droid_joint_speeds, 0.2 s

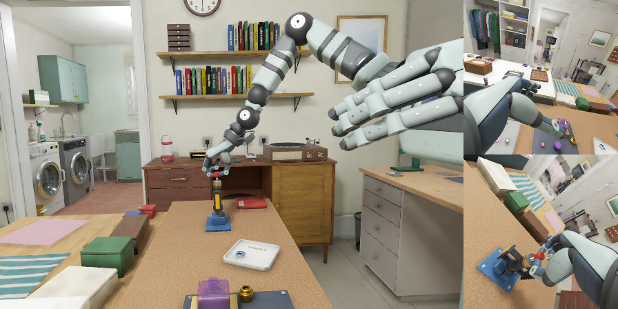R joints 143 31 -14 112 -2 12 -27, 500 -384 147, 1 0 -100, 99 -13 1, 2, tips 14 28 89, 16 48 91, 5 37 56, -9 34 51. L joints 130 103 68 143 40 6 -8, 418 220 331, 29 -83 -48, -95 -30 -4, 81, tips 13 10 103, 18 -89 104, 3 -89 105, -11 -90 102. Torso joints 780. Base. Camera 593 450 338, -17 -98 -14, -99 17 -2

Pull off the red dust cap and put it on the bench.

[0.12, -0.03, -0.03, 0.04, 0.03, -0.07, 0.02, 1.00, 0.003, 0.005, 0.002, 0.000, 0.000, 0.000, 0.000, 0.000, -0.005, 0.000, 0.000, -0.007, 0.00, 0.00, 0.00, 0.00, 0.00, 0.00, 0.00, 0.00, 0.000, 0.000, 0.000, 0.000, 0.000, 0.000, 0.000, 0.000, 0.000, 0.000, 0.000, 0.000, 0.000, 0.000, 0.000, 0.00]
